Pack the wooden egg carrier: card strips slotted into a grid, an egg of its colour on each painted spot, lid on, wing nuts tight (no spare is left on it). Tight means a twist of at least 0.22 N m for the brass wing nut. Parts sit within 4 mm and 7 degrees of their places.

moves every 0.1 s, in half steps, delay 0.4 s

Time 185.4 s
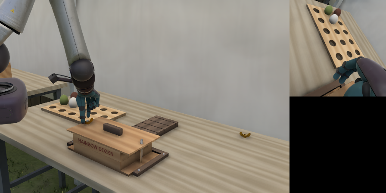C517 R446601517500600500497500600048t516514625i524577626m506577626r490540566l478539560e427466498

R499496496t501503500
R499488496
R499466496t500503500
R499444496t500503499
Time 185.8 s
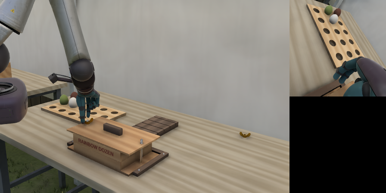C517 R446601517500600500497500600046t516516625i524577626m506577626r490540566l478539560e427466498

R498430500t499503499
R498430500t499499500
R498450500t499497500
hold
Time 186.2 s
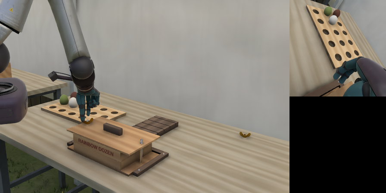C517 R446598517500600500497500600045t517518625i524577626m506577626r490540566l478539560e425464497

Rt499498500
hold
hold
B501498500
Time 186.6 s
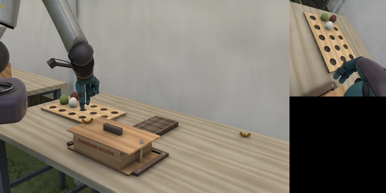C517 R446588517500600500497500600045t516517624i524577626m506577626r490540566l478539560e413458491

B504493500
B509485500
B514477500
B519470500
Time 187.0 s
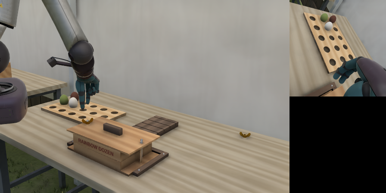C517 R446588517500600500497500600046t515516624i524577626m506577626r490540566l478539560e412457491

B523463500
B527457500
B530452500
B532448500
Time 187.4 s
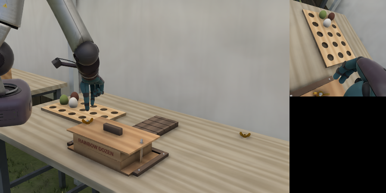C517 R453588512500600500497500600046t515516624i524577626m506577626r490540566l478539560e418457487

B534445500
B536443500
B537442500
B536442500
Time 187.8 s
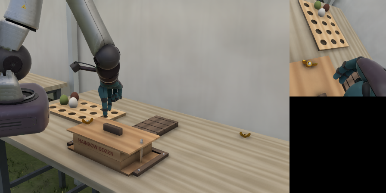C517 R469588501500600500497500600046t515516624i524577626m506577626r490540566l478539560e435457474

B535443500
B534446500
B533449500
B530452500
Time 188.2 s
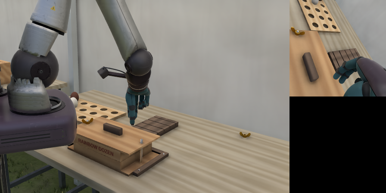C517 R496588482500600500497500600046t515516624i524577626m506577626r490540566l478539560e459457457

B527457500
B523463500
B519470500
B514477500
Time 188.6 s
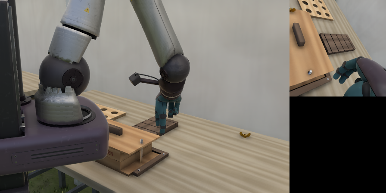C517 R519588466500600500497500600046t515516624i524577626m506577626r490540566l478539560e482457441

B509485500
B505492500
hold
hold
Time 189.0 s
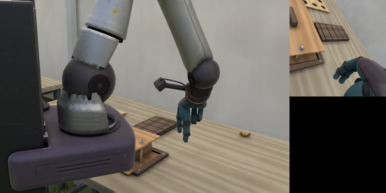C517 R534588455500600500497500600046t515516624i524577626m506577626r490540566l478539560e498457429

hold
hold
hold
hold
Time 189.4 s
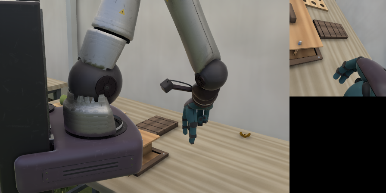C517 R536588453500600500497500600046t515516624i524577626m506577626r490540566l478539560e502457426

hold
R512504516500502500500t500505500i500495500m500495500
R529510536500504500500
R554520566500506500500t500505500i500494500m500495500
R573526588500508500500t500504500i500495500m500495500
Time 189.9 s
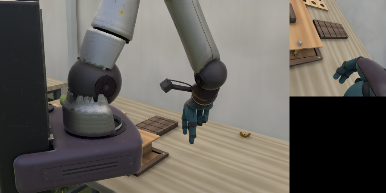C517 R536588453500600500497500600046t515516624i524577626m506577626r490540566l478539560e502457426

R583530604500510500500t500504500i500496500
R589532613502512500500t500504500
R590532615502512500500i500497499m500498499l500500499e549554569
R592532614502512498500i500499500m501500500l501500500e545560570
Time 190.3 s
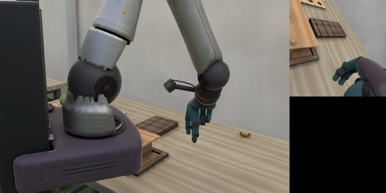C517 R539589457500600499498501600038t515520624i524573626m506573626r490540566l478539560e505459429

R592532614502512498500e543564570
R594532614502512498500i500501500e542568566
R592532614502512498500e540574567
R594532614502512498500m499500500e536580566
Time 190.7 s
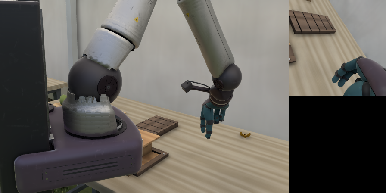C517 R555595477499600499505501600029t515525624i524568625m506568625r490540566l478539560e515467440

R594532614502512498500e532588567
R594532614502512500500e529596565
R594530614502512500500e529604563
R594530614502512498500e528614561
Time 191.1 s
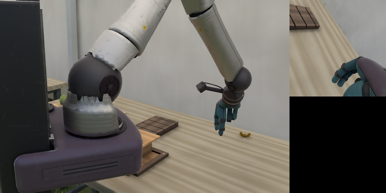C517 R571601496499600499511501599028t515525624i524568625m507568625r490540566l479539560e522478452

R593532610502512498500e527626555
R585534604502512498500
R566536583502510498500
R546532557502508498500
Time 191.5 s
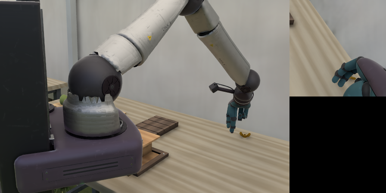C517 R585606514499600500517501599028t515525624i524568625m506568625r490540566l479539560e527494463

R525522529
hold
hold
hold
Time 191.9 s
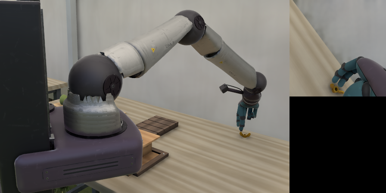C517 R602612534499600500524501597028t515525624i524568625m506568625r490540566l479539560e531515471

R500498498500500500500
hold
hold
hold
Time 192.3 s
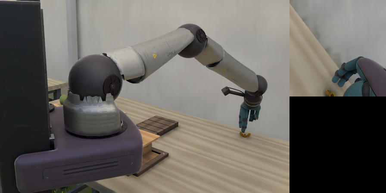C517 R605615538500600500526500596028t515525624i524568625m506568625r490540566l479539560e533522472

R509508494
R516520490500498500500t500505500i500496500m500495500
R516534490
R508538492i500496500m500495500
R501528496t500504500i500496500m500495500
